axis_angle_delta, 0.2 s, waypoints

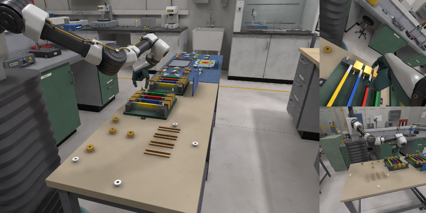R 396 -507 974, -4 2 -100, 27 96 1, 27, tips 15 18 125, 15 76 126, 6 43 74, -10 40 66, -21 39 60. Base. Camera -707 -739 1381, 90 11 -43, 11 -99 -1

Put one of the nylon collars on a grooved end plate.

position: -0.1 0.1 0.1; rotation: -0.53 -0.84 -0.10 0.3; gripper: 2.7; thumb: 0.1 0.0 0.0; index: 0.0 0.1 0.0; middle: 0.0 0.0 -0.1; ring: 0.0 0.0 -0.1; little: 0.0 0.0 0.0
base: -5.5 6.2 -18.3
